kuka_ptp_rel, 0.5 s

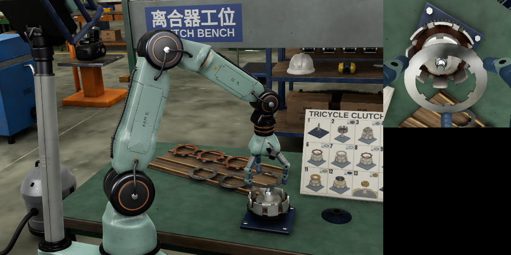R joints 48 9 113 10 53 -142, 272 -298 142, 0 2 -100, 3 100 2, 106, tips 0 -63 147, 52 30 146, -53 29 147. Torso joints 205. Base. Camera -947 -559 772, 87 35 -34, 35 -93 -7

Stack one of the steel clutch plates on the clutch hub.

PTP_REL {A1 1.18, A2 3.89, A3 1.91, A4 1.04, A5 -5.54, A6 -2.61}
GRIP(91.6)
SET_middle({middle_x 0.1, middle_y 0.0, middle_z 0.3})
